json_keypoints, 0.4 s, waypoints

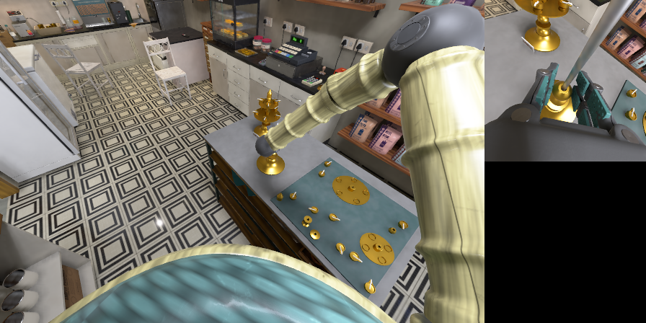R 824 148 1017, 79 0 -61, 1 -100 0, 35. Base. Camera 123 31 1647, 62 26 -74, 39 -92 0
{"arm": {"points": [729.8, 147.3, 1091.2, 824.2, 175.5, 1017.3, 824.7, 120.2, 1017.5]}, "base": [0.0, 0.0, 0.000]}

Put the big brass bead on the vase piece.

{"arm": {"points": [730.4, 146.9, 1091.7, 824.6, 182.6, 1017.6, 825.3, 112.3, 1017.9]}}
